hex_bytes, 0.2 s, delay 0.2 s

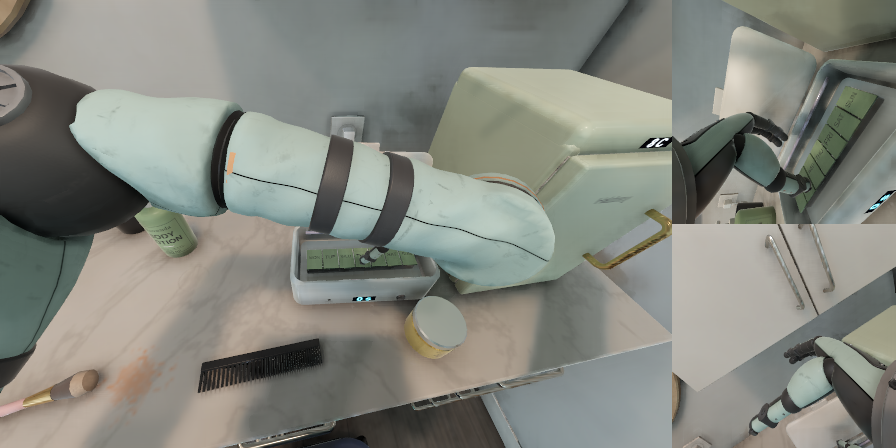R 51 -49 235, -87 27 42, 45 6 89, 81, tips 13 -10 103, 18 89 104, 3 90 105. L 59 281 233, -42 91 7, 5 11 -99, 56, tips 13 -5 105, 17 -73 105, 4 -74 105. Camera 386, 4 73 69, 100 -6 0

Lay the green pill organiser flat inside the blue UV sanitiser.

80180180C8008008000008008008008008008008008008005D885D77E8209758414DA800800800800800800800800800
